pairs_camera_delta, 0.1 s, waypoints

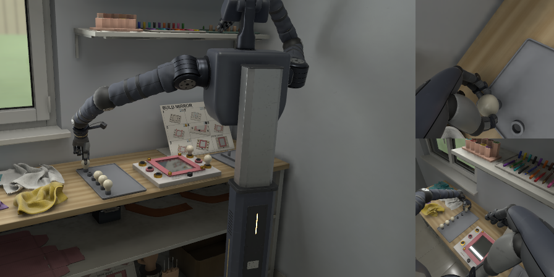R 99 -468 1757, -30 94 -16, -85 -19 49, 96, tips 15 -12 123, 21 106 124, 4 106 125, -13 107 122, -28 104 102. L -578 108 1959, 2 100 5, 27 4 -96, 34, tips 15 -21 124, 23 -70 126, 6 -70 126, -10 -40 66, -21 -39 60. Base. Camera 1503, 5 -96 -28

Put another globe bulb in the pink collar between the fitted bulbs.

R: position x=+0 y=+0 z=+0 rotation rx=-0.1 ry=+0.5 rz=+0.1 thumb thumb_x=+0 thumb_y=+0 thumb_z=+0 | L: position x=+8 y=-28 z=-7 rotation rx=-0.1 ry=+0.5 rz=+0.3 grip=-19 thumb thumb_x=+3 thumb_y=-31 thumb_z=-10 index index_x=-1 index_y=+14 index_z=-4 middle middle_x=-1 middle_y=+15 middle_z=-6 ring ring_x=+0 ring_y=+0 ring_z=-3 little little_x=+0 little_y=+0 little_z=-2 | base forward=+0 left=+0 turn_left=+0.0
